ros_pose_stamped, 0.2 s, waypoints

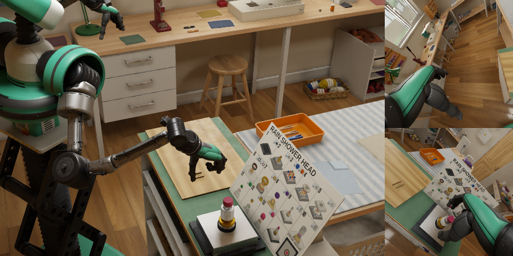R 107 -637 246, 0 0 -100, 93 -37 0, 70, tips 15 4 125, 24 89 125, 6 89 125, -10 40 66, -21 39 59. L 453 89 404, 0 0 -100, -100 0 0, 96, tips 15 12 123, 21 -106 124, 4 -106 125, -13 -107 122, -28 -104 102. Base. Camera -844 -1313 1189, 66 50 -56, 61 -80 0
right_pose: {position: {x: 0.1071, y: -0.6370, z: 0.2461}, orientation: {x: -0.828, y: -0.561, z: 0.002, w: 0.000}}
right_gripper: {position: 0.0700}
right_thumb: {thumb_x: 0.0152, thumb_y: 0.0041, thumb_z: 0.1245}
right_index: {index_x: 0.0241, index_y: 0.0888, index_z: 0.1251}
right_middle: {middle_x: 0.0062, middle_y: 0.0894, middle_z: 0.1251}
right_ring: {ring_x: -0.0095, ring_y: 0.0400, ring_z: 0.0658}
right_little: {little_x: -0.0212, little_y: 0.0389, little_z: 0.0593}
left_pose: {position: {x: 0.4528, y: 0.0885, z: 0.4042}, orientation: {x: -0.707, y: 0.707, z: 0.002, w: 0.000}}
left_gripper: {position: 0.0960}
left_thumb: {thumb_x: 0.0151, thumb_y: 0.0120, thumb_z: 0.1231}
left_index: {index_x: 0.0211, index_y: -0.1057, index_z: 0.1242}
left_middle: {middle_x: 0.0040, middle_y: -0.1062, middle_z: 0.1253}
left_ring: {ring_x: -0.0125, ring_y: -0.1069, ring_z: 0.1216}
left_little: {little_x: -0.0281, little_y: -0.1044, little_z: 0.1022}
base: {forward: 0.0000, left: 0.0000, turn_left: 0.000}

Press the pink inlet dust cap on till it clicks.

right_pose: {position: {x: 0.0989, y: -0.6010, z: 0.2598}, orientation: {x: -0.827, y: -0.562, z: 0.000, w: 0.005}}
right_gripper: {position: 0.0697}
right_thumb: {thumb_x: 0.0153, thumb_y: 0.0047, thumb_z: 0.1245}
right_index: {index_x: 0.0240, index_y: 0.0890, index_z: 0.1251}
right_middle: {middle_x: 0.0061, middle_y: 0.0895, middle_z: 0.1251}
right_ring: {ring_x: -0.0096, ring_y: 0.0401, ring_z: 0.0659}
right_little: {little_x: -0.0211, little_y: 0.0388, little_z: 0.0592}
left_pose: {position: {x: 0.4532, y: 0.0881, z: 0.4044}, orientation: {x: -0.707, y: 0.707, z: 0.001, w: 0.000}}
